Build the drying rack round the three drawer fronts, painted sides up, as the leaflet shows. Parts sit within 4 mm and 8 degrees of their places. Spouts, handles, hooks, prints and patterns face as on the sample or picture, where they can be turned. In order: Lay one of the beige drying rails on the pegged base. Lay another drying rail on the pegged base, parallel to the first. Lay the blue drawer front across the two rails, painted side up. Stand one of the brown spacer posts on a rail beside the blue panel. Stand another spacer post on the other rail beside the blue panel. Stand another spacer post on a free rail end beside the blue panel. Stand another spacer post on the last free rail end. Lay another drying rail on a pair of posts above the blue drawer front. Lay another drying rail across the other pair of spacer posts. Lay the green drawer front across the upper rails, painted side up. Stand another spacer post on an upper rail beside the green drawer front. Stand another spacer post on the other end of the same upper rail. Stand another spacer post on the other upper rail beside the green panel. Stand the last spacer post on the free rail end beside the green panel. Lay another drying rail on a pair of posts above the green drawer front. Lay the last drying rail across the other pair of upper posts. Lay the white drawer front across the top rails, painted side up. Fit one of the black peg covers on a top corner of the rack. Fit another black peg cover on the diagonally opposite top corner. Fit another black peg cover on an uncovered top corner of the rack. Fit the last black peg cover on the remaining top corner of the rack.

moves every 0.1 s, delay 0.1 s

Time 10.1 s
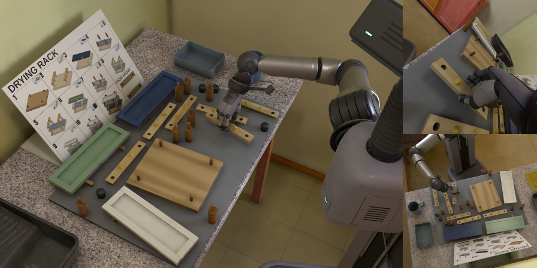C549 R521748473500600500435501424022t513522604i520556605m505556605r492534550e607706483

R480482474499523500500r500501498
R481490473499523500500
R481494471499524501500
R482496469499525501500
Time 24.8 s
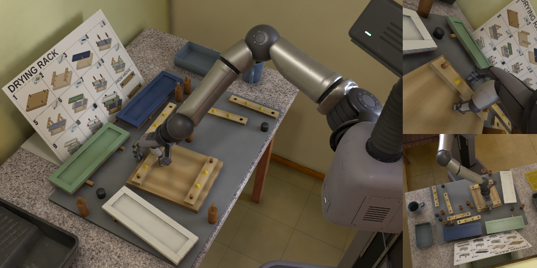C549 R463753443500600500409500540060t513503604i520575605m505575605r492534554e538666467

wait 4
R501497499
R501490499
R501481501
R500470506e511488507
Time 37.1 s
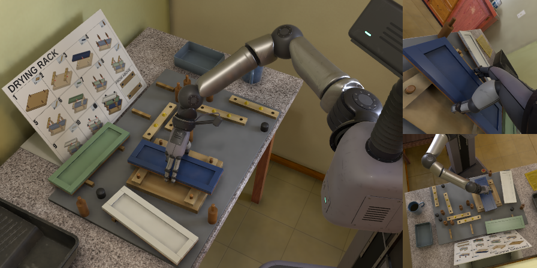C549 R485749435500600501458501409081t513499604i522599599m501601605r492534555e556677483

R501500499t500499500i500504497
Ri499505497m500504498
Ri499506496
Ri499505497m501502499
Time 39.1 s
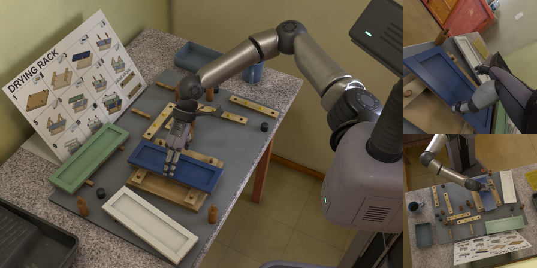C549 R486740435499600501458501409081t513499604i521609593m504612599r492534555e558674483

hold
R500492500t499505500i499481510m501479506
R500485502t499513500i499463512m502466506
R499478512500501500500t499514500i499467510
R497476524500502500500t500510500i500478503
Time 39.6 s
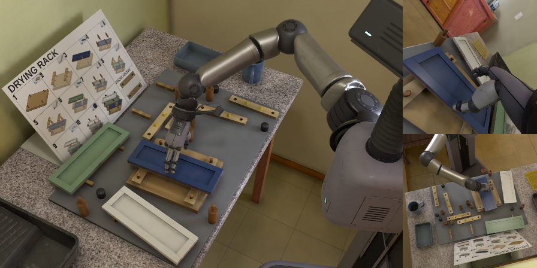C549 R485738435499600501458501409074t513505605i520590602m505592605r492534555e559673483

R495481541500503500500i500487501m500488500
R493487554500503500500i500495500m500488500
R493492562499504499500i500495500m500488500
R493495562t500505500i500499500m500502500
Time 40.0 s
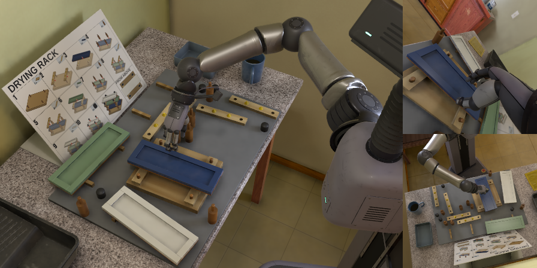C549 R484732446499600501455501411042t513514604i520566606m505571605r492534555e562673485

R494501552499503500500t500501500i500498500m500498500e499507501
R495507539500502500500t500504500i500497500m500497500e498509500
R497514523t501510498i500494499m500491499r500500498
R499517511t500498500i500500499m500497500r500500501
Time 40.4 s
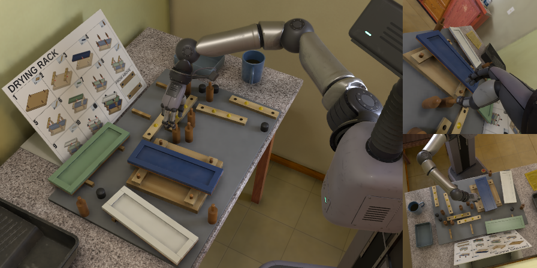C549 R482732464500600500452500412036t513517605i520564605m505567605r492534555e563674485

R500513504i500502500r500500501
hold
hold
hold
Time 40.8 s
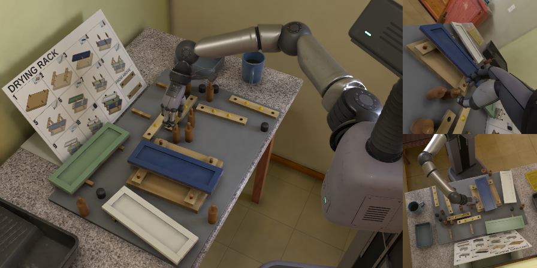C549 R482736467500600500452500412035t513516604i520564605m506563605r492534556e562676485

hold
R500507498
R500514498
R501524499
R501528499
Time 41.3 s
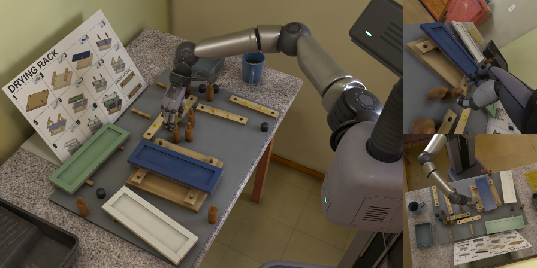C549 R482738467500600500452500412036t513515604i520564605m506564605r492534556e562677485

R501528499500501500500
R501524499
R500516499
R500508499
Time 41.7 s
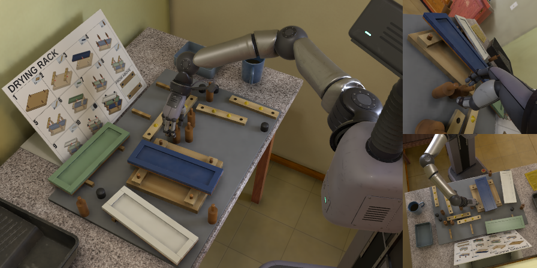C549 R482747467501600500451500413036t513515604i520564605m506564605r492534556e560679484

hold
hold
hold
Rt500505500i500496500m500496500
Ri500495500m500495500
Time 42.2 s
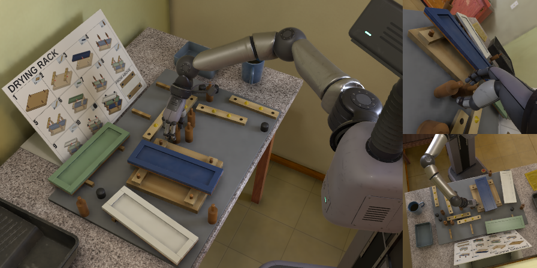C549 R482750467500600500451500413036t513515604i520564605m506564605r492534556e559680484

Rt500505500i500495500m500495500
Rt500505500i500495500m500495500
Rt500504500i500495500m500495500
Rt500504500i500495500m500495500
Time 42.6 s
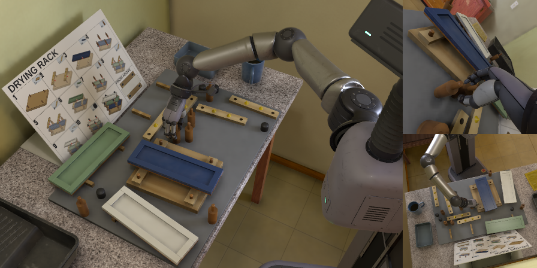C549 R482750467500600500451500413024t513521605i520558605m505558605r492534556e559680484

Rt500499500i500495500m499500500
Rt500505499i500498500m500498499
Rt501515496i499495498m500494497r500500498
Rt502519494i499494497m500492497
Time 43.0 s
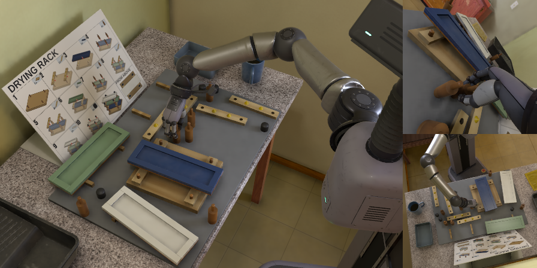C549 R482749467500600500451500413021t513521605i520554606m505555605r492534556e559680484

R501498499i499493497r500500497
R501491499i499492498m499491497
R500480499i499491498r500500498
R498463498t501516495r500500498
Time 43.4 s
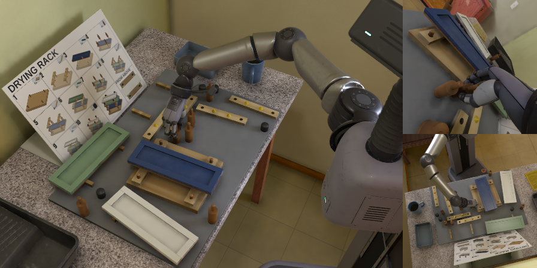C549 R482749467500600500451500413018t513524604i520555605m505555605r492534553e560680484

R496451495500499500500
R488452488499497500500t501517495i498493498m500489496r500500498
R480463481499495501500r500500498
R473481475498494501500t500516495i499496498r500501498
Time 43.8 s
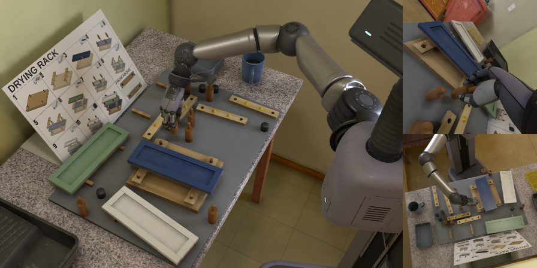C549 R480736466500600500452500412017t513525604i520552605m504556606r492534550e561676484

R472497474498494501500i499495498r500501498
R479510481499496500500
R488516489
R495513495t500515495r500501499
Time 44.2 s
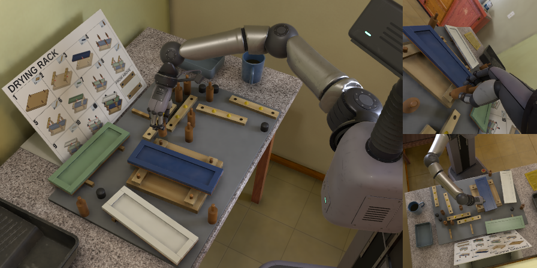C549 R472733459500600498458498409017t513525604i520552604m504556606r492535548e551675480

hold
hold
R501500499
hold
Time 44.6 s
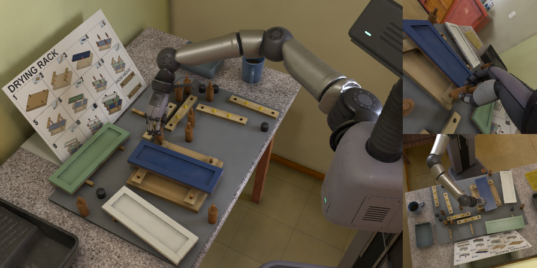C549 R470736458500600498458498409017t513525604i520552604m504556606r492536547e549676478

hold
R502499499500500501500
R503500498501500503500
R504500498
R504501498501500503500
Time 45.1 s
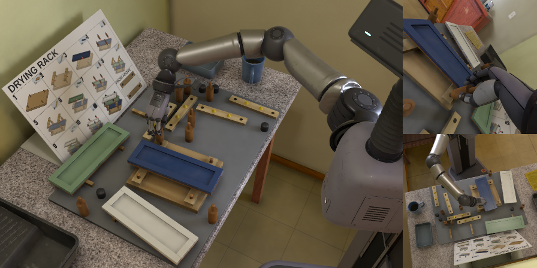C549 R471737458498600498458498409017t513525604i520552604m504556606r492536547e550676479

R503503498t499515495i499496499m501488495
R502506499
R501508499500500501500
R501509499
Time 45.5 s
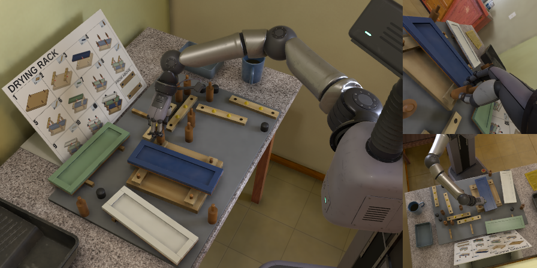C549 R472738458496600499458497409017t513525604i520552604m505556606r492536547e552676480

R500509499
R501510499e498507500
R500510499t500518494i499495498e500508500
R500509500t500520493i499494498m499486494
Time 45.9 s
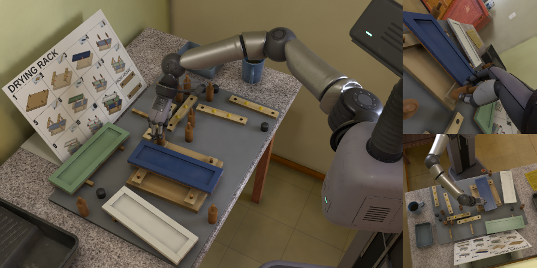C549 R472740457495600499458497409017t513525604i520552604m505556605r492536547e552677480

R500507500t500522492i499493498m499485493
hold
Rt501522492
Ri499494498
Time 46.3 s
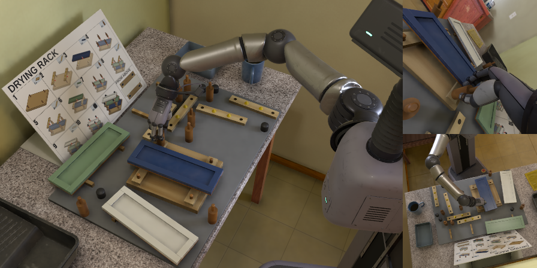C549 R472742457495600499458497409017t512524604i520551604m504556605r492536547e552679480

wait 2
Rt500512497i499497499m500492497
R500501499t500499500i500500501m500499500
Rt500499500i500501500m500501500
Rt500498500i500503500m500503500
Rt500497500i500504500m500504500
R501498499t500492500i500510500m500508500r500499502
R501490499m501505500r500499504
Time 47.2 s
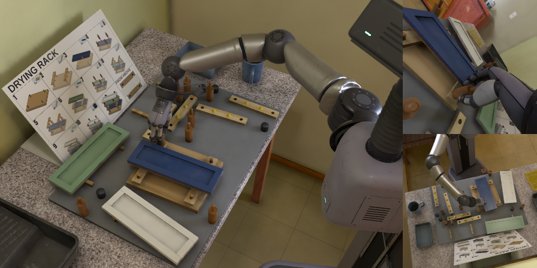C549 R471742458495600499458497409024t512521604i520555605m504560605r492536547e552679480

R501479499t500495500i500507500r500498505
R501463500r500499505
R501452500r500499504
R503454501r500500503
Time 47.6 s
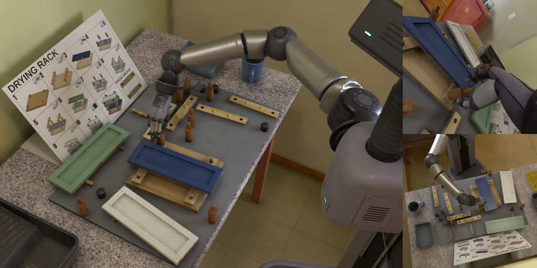C549 R472735458495600499458497409036t512515604i520563605m505564605r492534553e552677480

R505465505
R511479512500501499500
R518490520500502498500
R526499530501503498500
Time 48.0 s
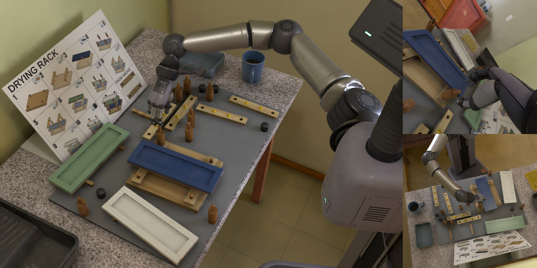C549 R473725460496600499458497409037t512515604i520564605m505564605r492534555e555672481

R533505538501503498500
R538510545501504498500
R541513548500504497500
R536518542
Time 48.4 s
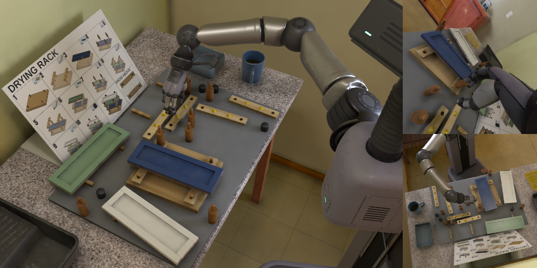C549 R484726473498600500454499411037t512514604i520564605m505564605r492534555e564673486

R528522533500503498500
R517525519
R509523509
R503516502
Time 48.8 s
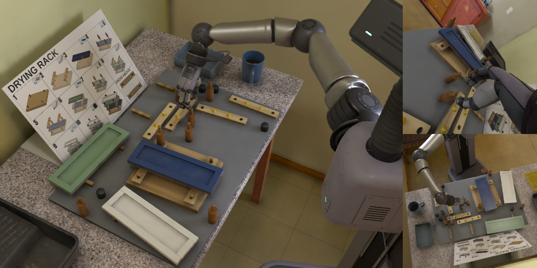C549 R493733483500600499452499412037t512514604i520564605m505564605r492534555e572676488

R501509500
hold
hold
hold
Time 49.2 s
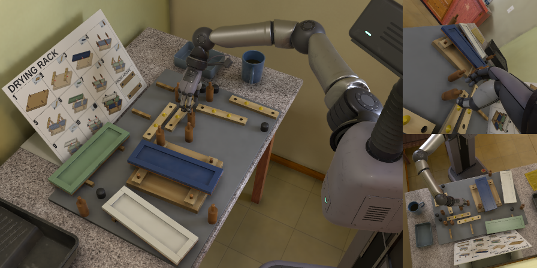C549 R493737483500600500451500413037t512514604i520564605m505564605r492534555e572677488

R500506499
R500514499
R500523499
R500528499
R500528499
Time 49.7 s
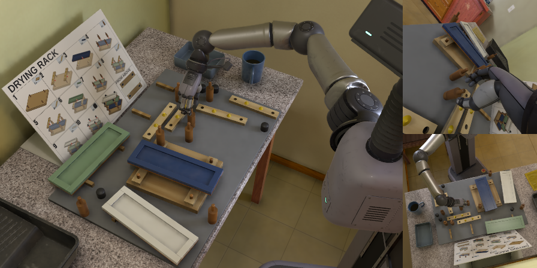C549 R493740483500600500451500413037t512514604i520564605m505564605r492534555e571678488

R500524499
R501516500
hold
hold
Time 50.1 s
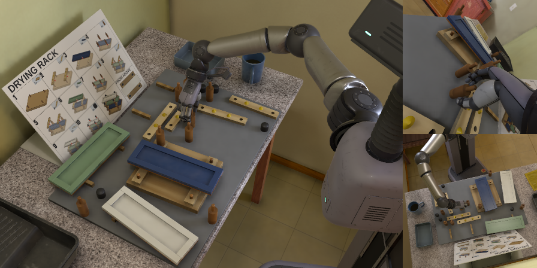C549 R493749483500600500451500413037t512514604i520564605m505564605r492534555e569680487

R500500499
hold
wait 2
Rt500504500i500497501m500495500
Rt500505500i500496501
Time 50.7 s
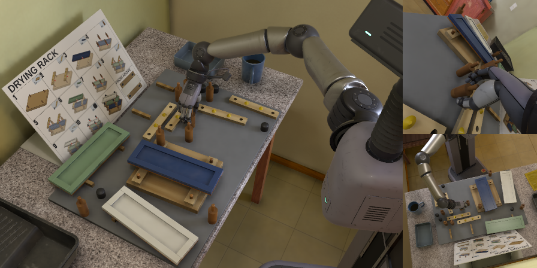C549 R493750484500600500451500413036t512515604i520564605m505564605r492534555e568680487

Rt500505500i500495500m500495500
Rt500504500i500494500m500495500
Rt500504500i500494500m500495500
Rt500504500i500494500m500495500
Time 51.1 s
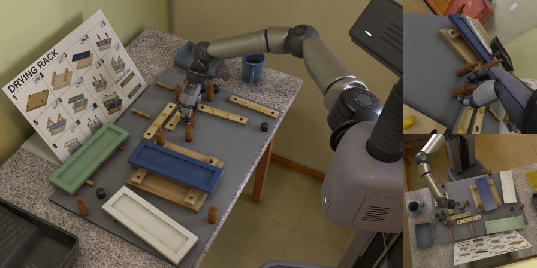C549 R493750484500600500451500413024t512520604i520557606m505557606r492534555e568680487

Rt500504500i500494500m500494500
Rt500504499i500497499m500498499
Rt501513496i499494498m500495497r500500498
Rt502523492i498491496m500491495
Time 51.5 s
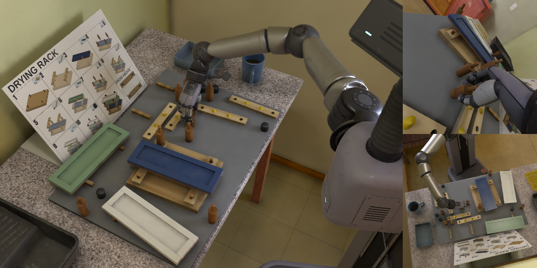C549 R493749483500600500451500413020t512521605i520553606m505554606r492534555e568680487

R500498499t503524491i498489496m500489495r500500497
R500491499t503524492i498487496m499488495e504500501
R501482498r500500498e506499502
R502470494r500500498e511496503
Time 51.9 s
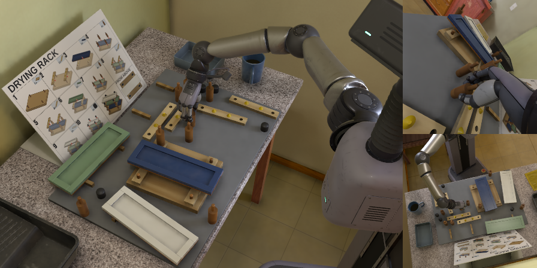C549 R493748484500600500451500413018t513523604i520553605m505553605r492534552e569680487

R504460490500499500500r500500498
R506452483
R509450477500498500500i498487495r500500498
R510457473
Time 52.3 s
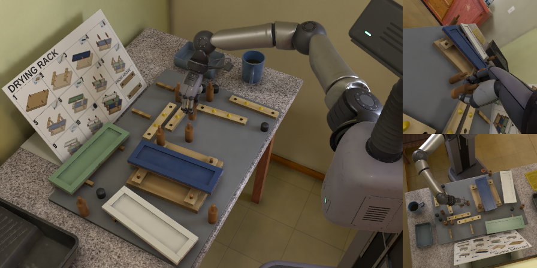C549 R494736480500600500452500412018t513523604i520553606m504553605r492534550e573678488

R511467471
R511480469499499500500r500501499
R512491466499498500500
R515501458499498500500
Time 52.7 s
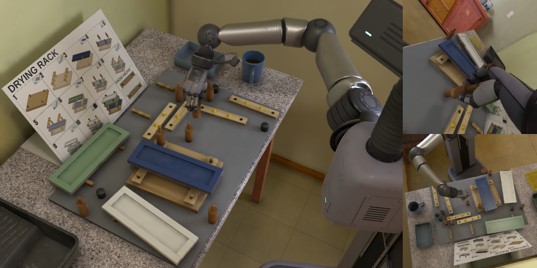C549 R497726471500600500453499412017t513523604i520553605m504553605r492534548e579677489

R518508449499497500500
R521511442499497501500m500489496r500501499
R522513439499496501500
R520514445
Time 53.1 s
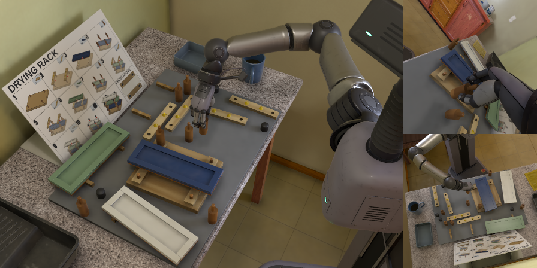C549 R503728455499600499456499410017t513523604i520553605m504553605r492535547e583678490

R517515454499498500500
R511517470
R506518484499499500500
R502514493
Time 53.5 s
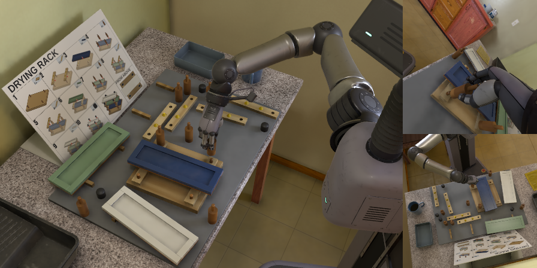C549 R508734442499600498458498409017t513523604i520553605m504553605r492536547e584679490

hold
hold
hold
hold
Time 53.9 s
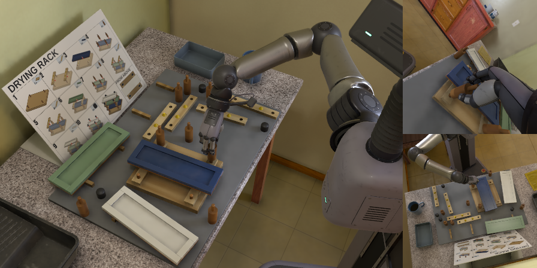C549 R508736441499600498459497409017t513523604i520553605m504553605r492536547e583680490

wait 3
R499500500
Rt502523492m500489495
hold
R500499499
hold
hold
R500500498
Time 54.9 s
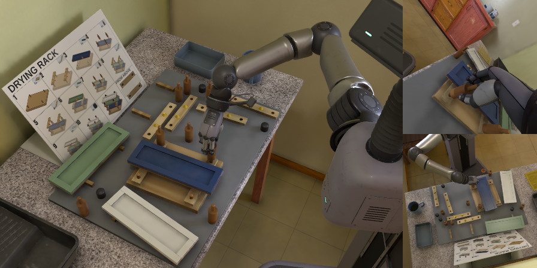C549 R508737441499600498459497409017t512523604i520553605m505553605r492536547e583680490

R500502498501500499500
R500505498
R500507499
R500509499
R500509499
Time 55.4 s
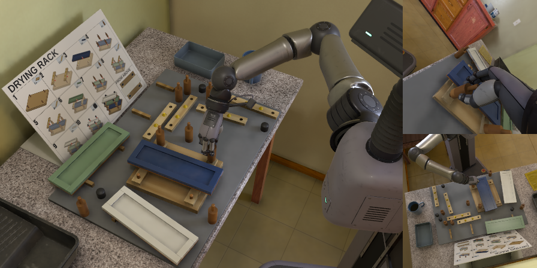C549 R508738441500600498458498409017t512523604i520553605m505553605r492536547e582679490

R500510499
R500510499
R500510499
R500509499
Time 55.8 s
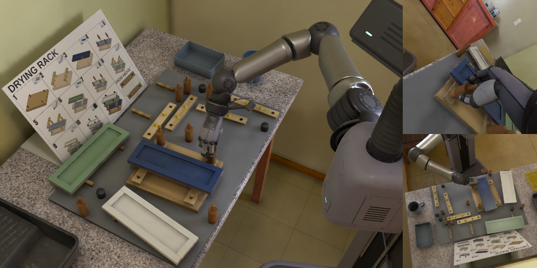C549 R508741441500600498458498409017t512523604i520553605m505553605r492536547e582680490

hold
hold
hold
R500502499t501518494i498491497m500492497
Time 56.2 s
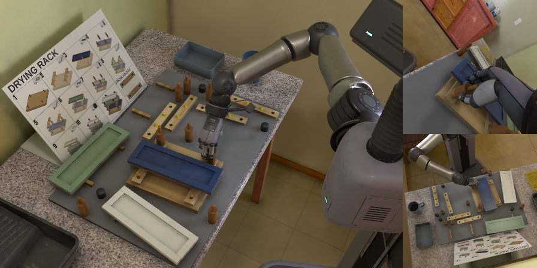C549 R508742441500600498458498409018t512522604i520553605m505553605r492536547e581680490

Rt500506499i499497499m500497499
R500501499t500499500i500501500m500501500
Rt500498500i500502500m500502500
Rt500498500i500503500m500503500
R500499499t500497500i500504500m500504500
R500491499t501492500i500509500m500509500r500499504
R500482499t501495500
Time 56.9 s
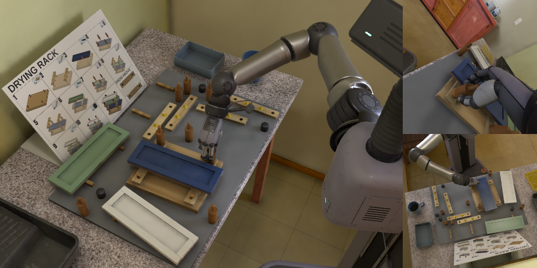C549 R508743441500600498459499409025t512519604i520557605m505556605r492536547e581680490

R500467499r500499505
R500457498m501502500r500499504
R500458496r500499504
R501466493
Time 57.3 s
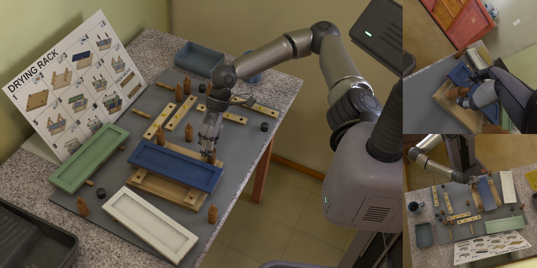C549 R508734440500600498459498409037t513514604i520564605m505564605r492534553e583679490

R501479485500501499500
R501490475
R500498461501502500500
R500504448501502500500e475493497
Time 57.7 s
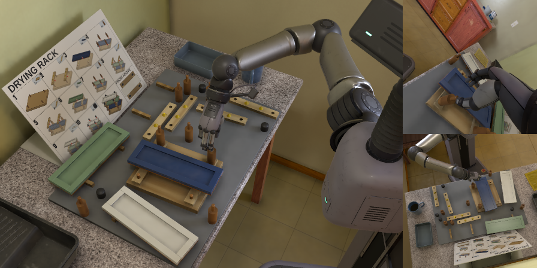C549 R508726437500600498458499409038t513514604i520564605m506564605r492534555e582677490

R500507439501503500500e465491493
R501509433500503500500e458487489
R501509431500503500500e452484485
R502510433500503500500e449482480
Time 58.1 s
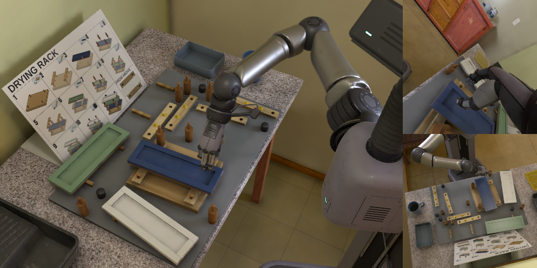C549 R508727419500600500455500411038t513514604i520564605m506564605r492534555e572674488

R501512443500503500500
R501516455
R501519472
R502520486
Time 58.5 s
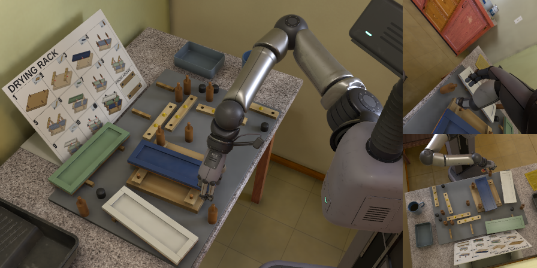C549 R508731400500600501453501412038t513514604i520564605m506564605r492534555e556669481

R501514495
R500508498
R500503499
hold
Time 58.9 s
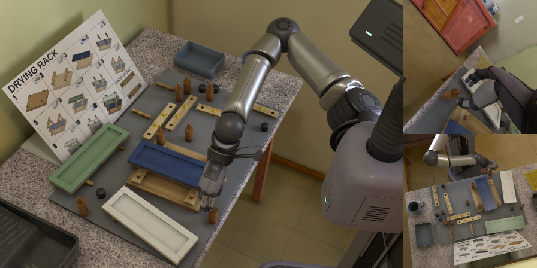C549 R508737397500600500452500412038t513514604i520564605m506564605r492534555e552669479

hold
R500507499
R500514499
R501523499
